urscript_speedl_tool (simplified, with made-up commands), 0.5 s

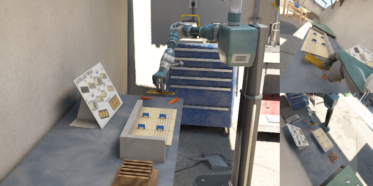R 137 668 2020, -3 95 -32, -47 -30 -83, 3, tips 15 38 123, 22 56 124, 6 56 124, -10 43 56, -22 42 51. Base. Camera 809, 0 32 95, 100 -1 0

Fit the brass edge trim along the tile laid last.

speedl(in_tool([0.044, 0.123, 0.101, 0.29, -0.05, -0.55]), a=5)
rq_move(255)
set_thumb([0.000, 0.000, 0.000])
set_index([0.000, 0.000, 0.000])
set_middle([0.000, 0.000, 0.000])
set_ring([0.000, 0.000, 0.000])
set_little([0.000, 0.000, 0.000])
set_base([0.000, 0.000, 0.000])
